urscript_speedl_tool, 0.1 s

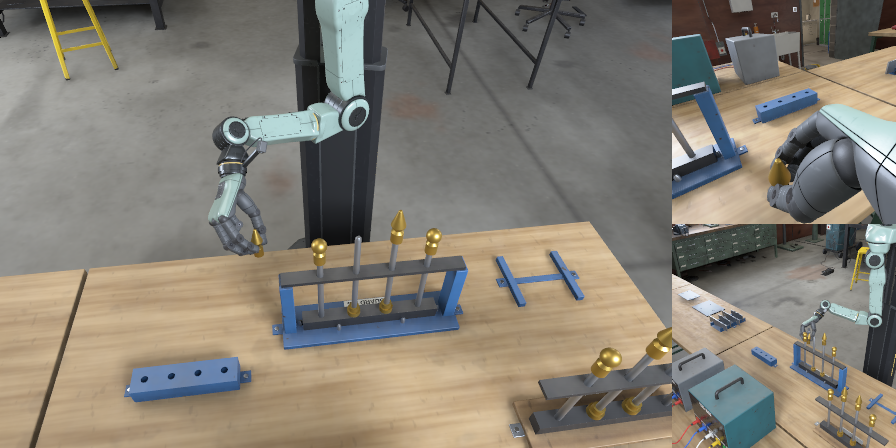R -178 791 707, 54 75 -39, -59 0 -81, 13, tips 20 39 148, 31 70 149, 8 72 149, -13 50 69. Camera 881, 1 72 70, 100 -1 0

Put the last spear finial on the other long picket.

speedl(in_tool([0.217, -0.002, -0.075, 0.08, -0.10, -0.06]), a=5)
rq_move(255)
set_thumb([0.000, 0.000, 0.000])
set_index([0.000, 0.000, 0.000])
set_middle([0.000, 0.000, 0.000])
set_ring([0.000, 0.000, 0.000])
